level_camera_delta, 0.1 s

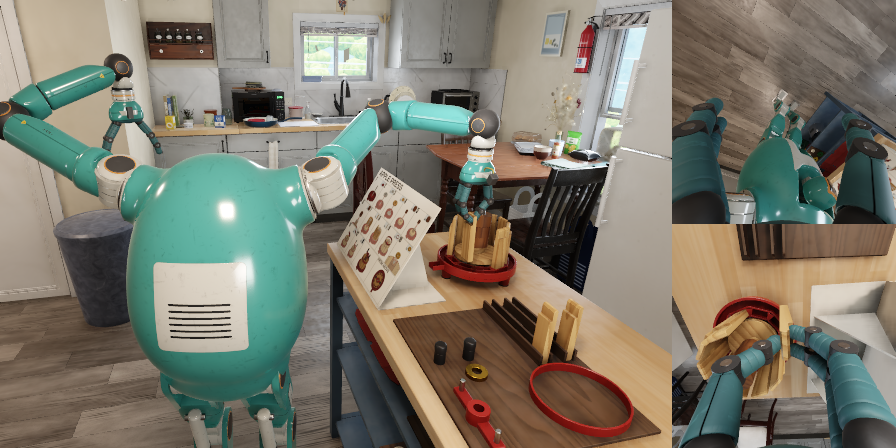R 358 385 1062, 0 100 0, -97 0 -24, 4, tips 0 -9 145, 12 11 146, -12 11 146. L -591 267 1255, 0 100 0, 76 0 65, 126, tips 0 75 145, 12 -74 147, -12 -74 147. Base. Camera 605, 0 36 93, 100 -1 0

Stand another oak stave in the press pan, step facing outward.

R487496547500499500496t500527483i500479489m500479490 L500500500500500500500
